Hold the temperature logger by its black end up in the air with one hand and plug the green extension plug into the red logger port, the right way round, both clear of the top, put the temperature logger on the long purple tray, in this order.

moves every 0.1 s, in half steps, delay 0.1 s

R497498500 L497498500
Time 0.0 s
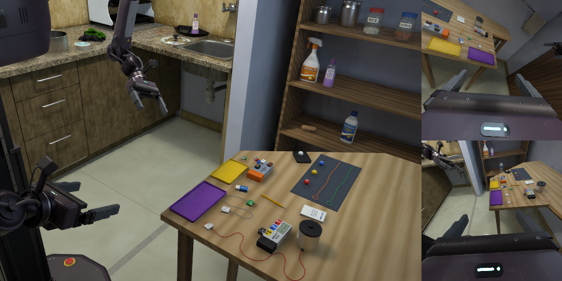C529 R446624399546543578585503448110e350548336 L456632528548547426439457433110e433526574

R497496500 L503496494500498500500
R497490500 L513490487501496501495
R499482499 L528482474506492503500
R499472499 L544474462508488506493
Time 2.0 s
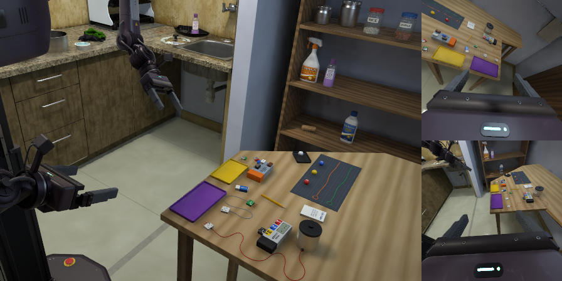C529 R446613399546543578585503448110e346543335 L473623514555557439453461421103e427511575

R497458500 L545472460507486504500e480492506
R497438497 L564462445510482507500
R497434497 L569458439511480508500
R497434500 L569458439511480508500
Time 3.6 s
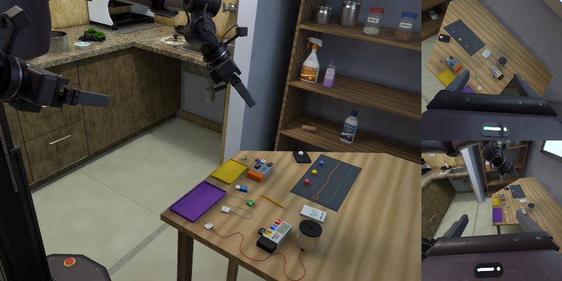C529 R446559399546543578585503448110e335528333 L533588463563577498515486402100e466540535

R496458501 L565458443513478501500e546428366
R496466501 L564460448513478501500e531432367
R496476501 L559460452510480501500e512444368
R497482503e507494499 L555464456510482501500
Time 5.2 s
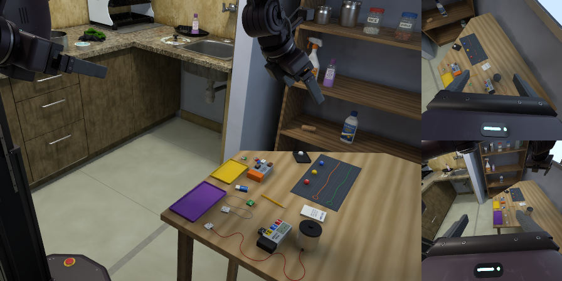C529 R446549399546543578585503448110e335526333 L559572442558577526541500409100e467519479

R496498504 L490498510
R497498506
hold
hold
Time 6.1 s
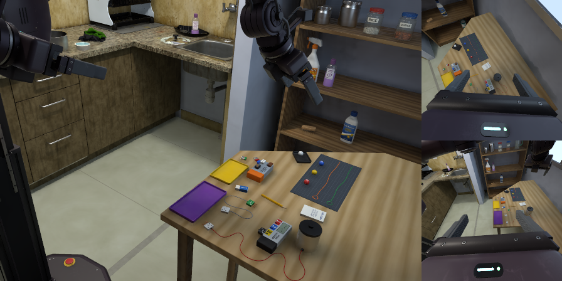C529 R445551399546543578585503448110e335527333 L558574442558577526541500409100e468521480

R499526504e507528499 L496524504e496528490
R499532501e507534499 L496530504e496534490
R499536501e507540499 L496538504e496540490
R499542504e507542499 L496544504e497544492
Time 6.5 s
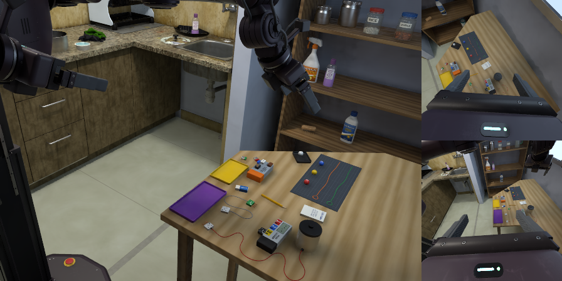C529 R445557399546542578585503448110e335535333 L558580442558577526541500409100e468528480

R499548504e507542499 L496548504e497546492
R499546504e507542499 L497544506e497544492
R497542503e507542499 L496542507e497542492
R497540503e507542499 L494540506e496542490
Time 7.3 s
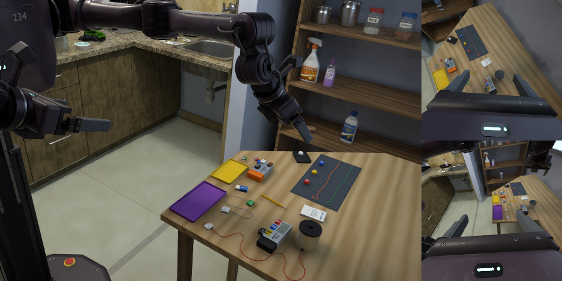C529 R445576399546542578585503448110e335551333 L558599442558577526541500409100e468545480

R497542503e507542499 L496542504e496544490
R497540503e507542499 L496542504e496544490
R499540501e507542499 L496542504e496544490
R500538503e507544499 L496538504e496544490
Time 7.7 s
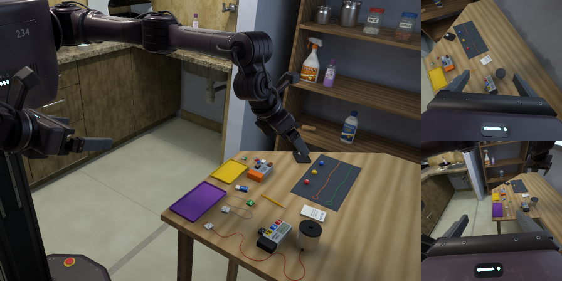C529 R445586399546543578585503448110e335562333 L558609442558577526541500409100e468556480

R500540503e507546499 L496540504e496544490
R499542504e507546499 L497544506e496546490
R497546503e507546499 L497546506e497548492
R497542503e507544499 L496542504e497546492
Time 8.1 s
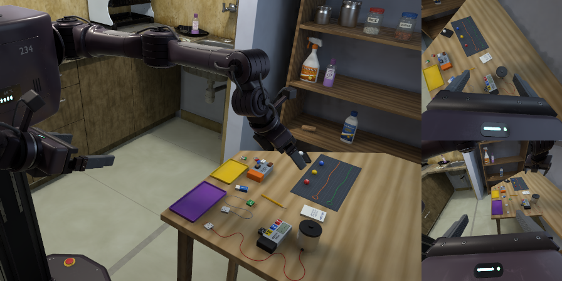C529 R445596399546543578585503448110e335572333 L558619442558577526541500409100e468566480

R499538501e507542499 L496538504e496542490
R499540504e507544499 L496540504e496544490
R499544504e507546499 L496542504e497548492
R500544503e507546499 L496546504e497548492
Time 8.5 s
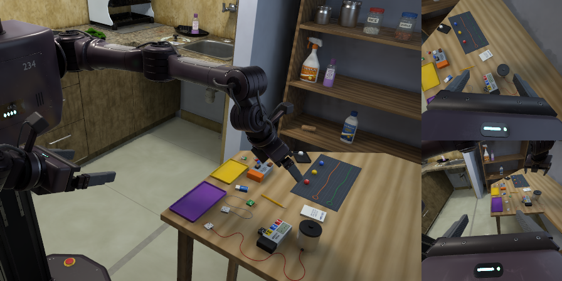C529 R445605399546543578585503448110e335582333 L558628442558577526541500409100e468576480

R499544501e507546499 L497546503e497546492
R497536503e506538500 L497536503e496540490
R497538503e506538500 L496536504e496540490
R499540501e507544499 L496540504e497544492
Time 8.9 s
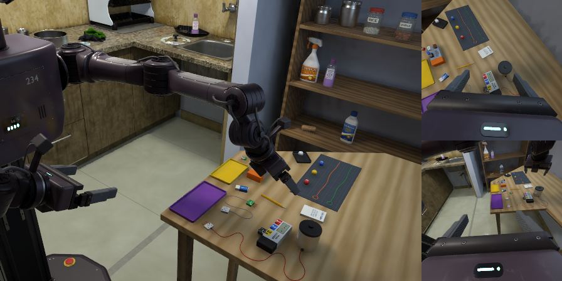C529 R445614399546542578585503448110e335589333 L558637442558577526541500409100e468583480

R500538503e507542499 L496538504e497542492
R500542503e507542499 L497542506e497544492
R499544504e507546499 L497544503e497548492
R497540503e506544500 L497542503e497546492
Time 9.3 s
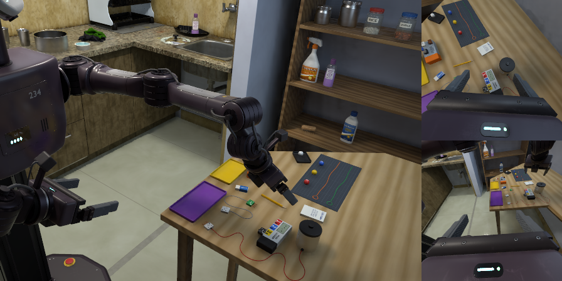C529 R445624399546543578585503448110e335601333 L558647442558577526541500409100e468595480

R499538501e506540500 L496538504e497540492
R499540501e506542500 L496538504e497542492
R500542503e507544499 L497540503e497546492
R499540504e507544499 L497544503e497546492
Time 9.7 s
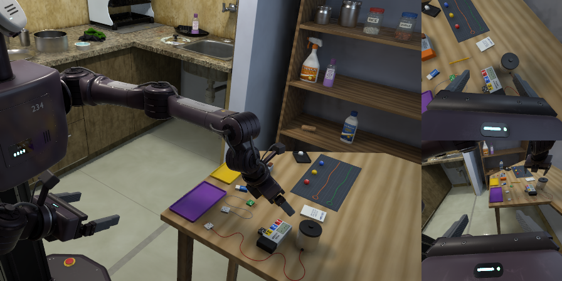C529 R445633399546543578585503448110e335610333 L558656442558577526541500409100e468604480

R499538501e506542500 L496540504e497542492
R499540501e506542500 L496540504e497542492
R499538501e506544500 L497538503e497544492
R499534504e506542500 L497534503e497540492
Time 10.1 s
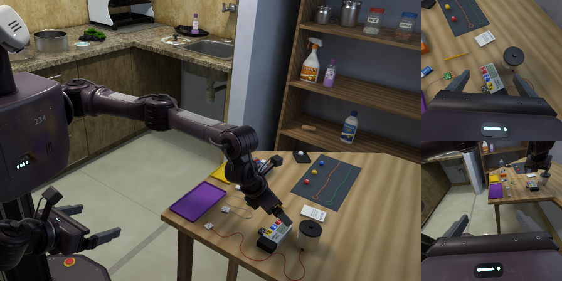C529 R445643399546543578585503448110e335619333 L558666442558577526541500409100e468613480

R499528504e506538500 L496528504e496534490
R497522503e506530500 L496520504e496528490
R499514501e506518500 L499514504e497520492
R499508501e506508497 L497508503
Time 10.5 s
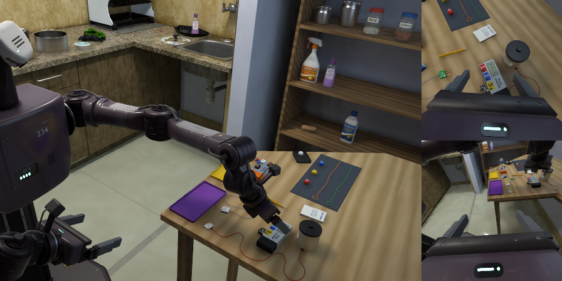C529 R445648399546543578585503448110e335625333 L558671442558577526541500409100e468619480

hold
hold
hold
L504508507
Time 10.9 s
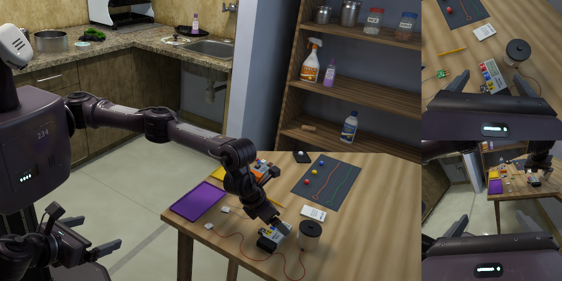C529 R445649399546543578585503448110e335626333 L558672442558577526541500409100e468619480

L510516510501500499500
R500500503 L516528513
L520536514
L516538513
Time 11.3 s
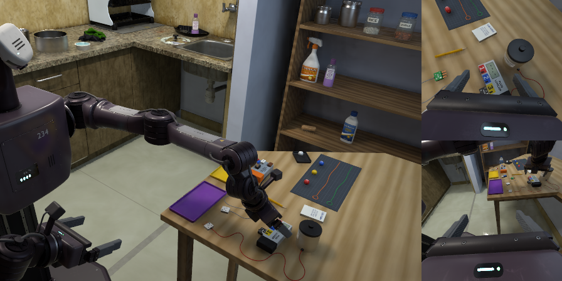C529 R445649399546543578585503448110e335626333 L561677444559576527541501409100e467622478

L506536508499500499500
L501528504
L500520506
L497510503
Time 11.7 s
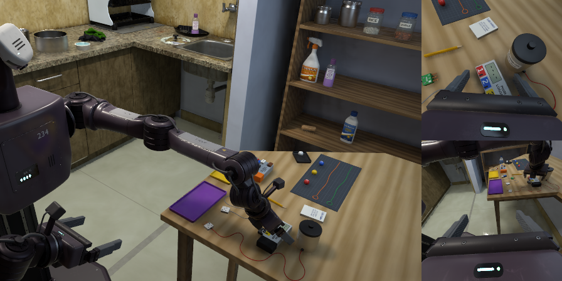C529 R445649399546543578585503448110e335626333 L563684445559576527541500409100e467625478

L496504504500500500460
L493502507500500500460
L487500510500500500460
L484500513
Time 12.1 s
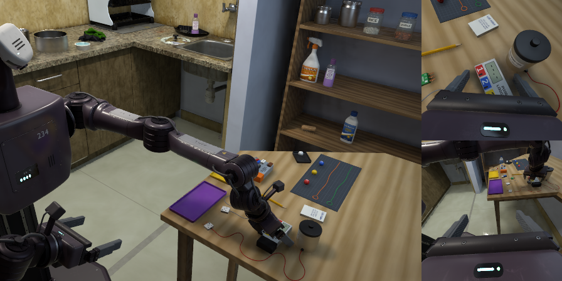C529 R445649399546543578585503448110e335626333 L563685445559576527541500409092e468626480

L484500513499500501460
L484500516500500500460
L489500511500500500490
L492500509500500500460
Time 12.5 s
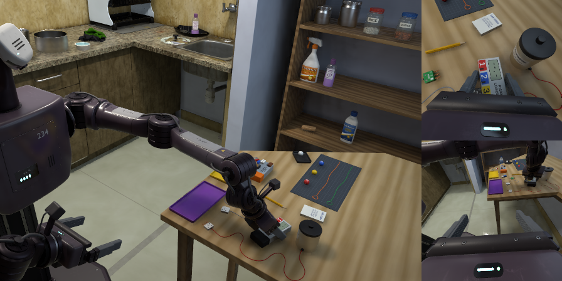C529 R445649399546543578585503448110e335626333 L560685447559576527541500409060e470626485

L496500504500500500460
L497500503500500500490
L497500503500500500460
L497500503500500500490
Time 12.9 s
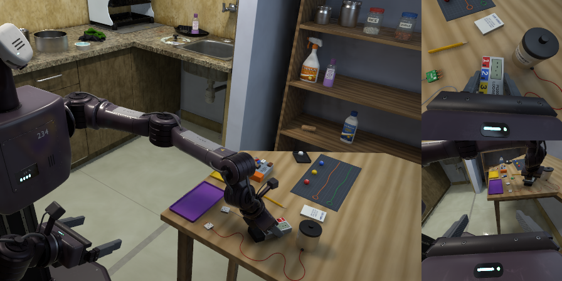C529 R445649399546543578585503448110e335626333 L560685448559576527542500409051e470626486

L497500503500500500490
L497500503500500500490
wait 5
L499488501
L496472504
L480452511499496501500
L465444516499494499500
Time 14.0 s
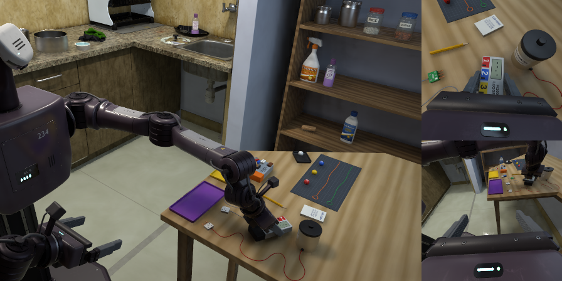C529 R445649399546543578585503448110e335626333 L559682448559576527542500409051e470624487

L465462507e499456507
L472490511500494500500e492440494
L475504523500490503500e493458499
L473506524500492503500e500486508
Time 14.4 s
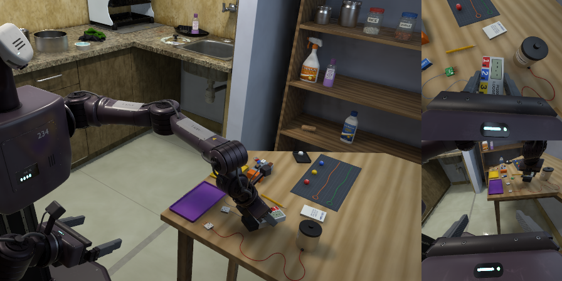C529 R445649399546542578585503448110e335626333 L553676450558576530546500411051e470614490

L475504517500494500500e500490506
L476502513500496500500e497480500
L477510511500496500500e497484497
L479526510500496500500e499496496
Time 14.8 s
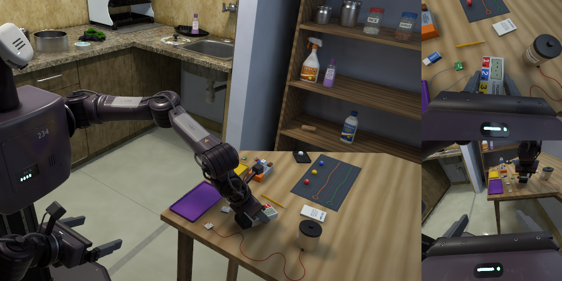C529 R445649399546543578585503448110e335626333 L548678454556576532549500413051e470610493

L486536509e500502489
L493530504e500506489
L497518503e500506489
L497510503
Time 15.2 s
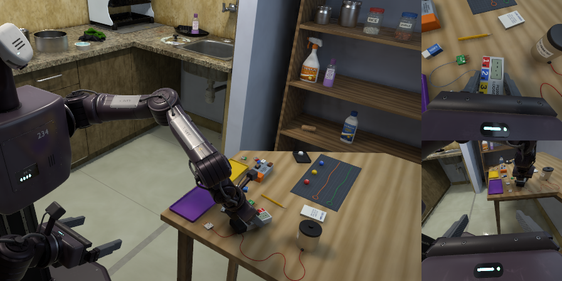C529 R445649399546543578585503448110e335626333 L545684455556576533551500414051e470610492

hold
L499502501
L499502501501500501520
hold
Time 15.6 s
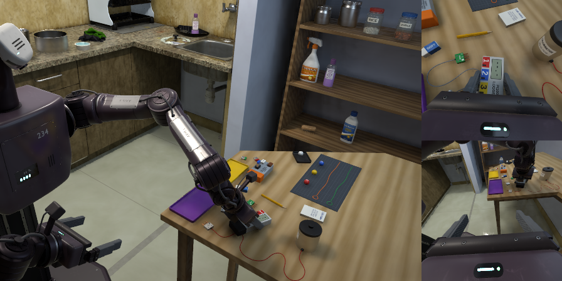C529 R445649399546543578585503448110e335626333 L545685455556576533551500414051e470610491

L497502503500500500500
hold
hold
hold
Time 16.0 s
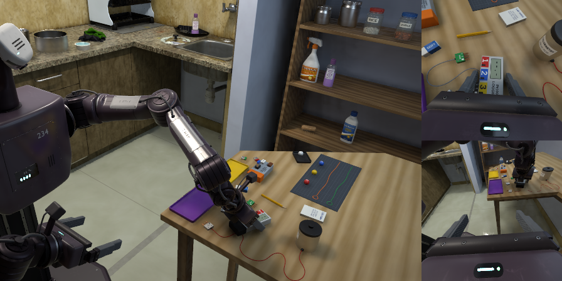C529 R445649399546543578585503448110e335626333 L545686455555576533551500414071e470610492

L499498501
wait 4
L500498503
L501498501
hold
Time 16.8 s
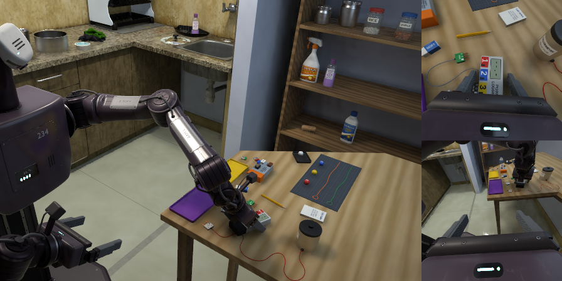C529 R445649399546543578585503448110e335626333 L546686455555576533551500414071e470611491

hold
hold
R507502507499502501491 L497486503
R520504514497504503482 L497470503
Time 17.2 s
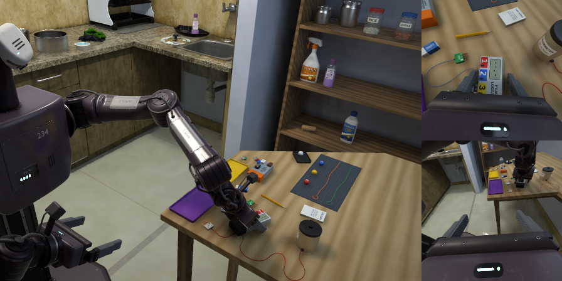C529 R446650399546543577585503447110e336626333 L546685455556576533551500414071e470610491

R534508523494504503500 L496452504499506501500
R548514531494506503474 L493442507499512504492e493456521
R562518539493510507500 L493460518499520507500e494458542
R572520544492512509477 L493484524499528507485
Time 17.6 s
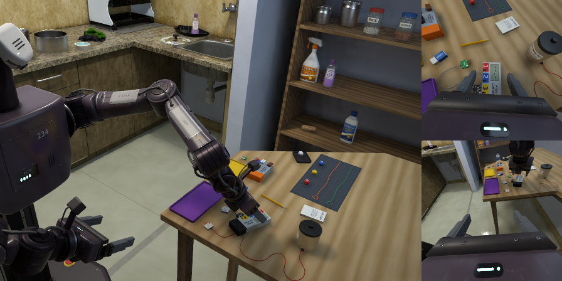C529 R456653405548548573582504443084e349626332 L544675456556578527543501410071e469602498

R578522547490514507500 L493498530499532507500
R579522545490514507500 L494500528499534507483
R578522544490514507500 L493500527497534506500
R578522544492514506500 L493500527497534506493
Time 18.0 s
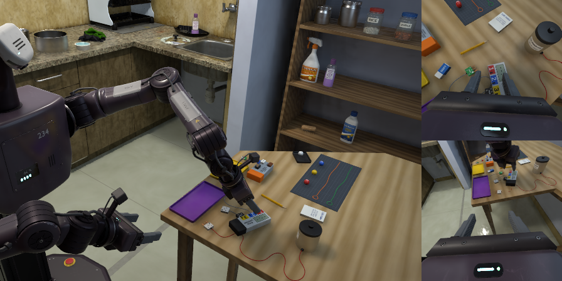C529 R474658415552556565576505435075e370626336 L543675462557581512519502402049e468600516

R576522545492514506500 L493498527499534504500
R578522544490514507500 L492498525499534501500
R578520544490514507500 L492500525499534501500
R578520544492514506500 L492498525499534501500e483522565
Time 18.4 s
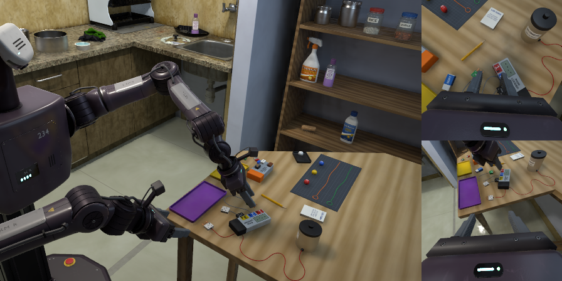C529 R492663425554563556569504428075e390624346 L542675468557582496492501400042e465601532

R576522542492514506500 L492498525497534500500e480528565
R576522542492514506500 L492498525497534497500
R576520542492514506500 L492496523497534497500
R575518541492514506500 L492496523499534496500
